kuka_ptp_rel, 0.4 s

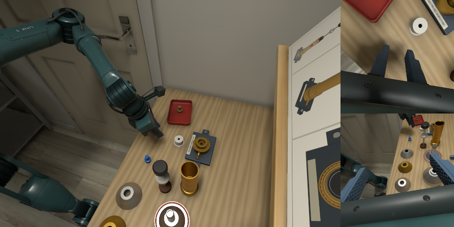R joints 48 35 -30 95 -65 88 -57, 443 -90 281, -22 88 -41, 97 26 4, 110. L joints 49 78 -69 114 -125 71 80, 419 419 61, 27 21 -94, 62 -79 0, 30. Torso joints 388. Base. Camera 625 95 591, -28 58 -77, 94 35 -7

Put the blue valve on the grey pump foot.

R: PTP_REL {A1 -0.05, A2 0.00, A3 -0.01, A4 0.04, A5 -0.03, A6 -0.03, A7 -0.02}
L: PTP_REL {A1 -0.86, A2 -6.69, A3 -1.08, A4 8.05, A5 -6.13, A6 6.57, A7 6.17}
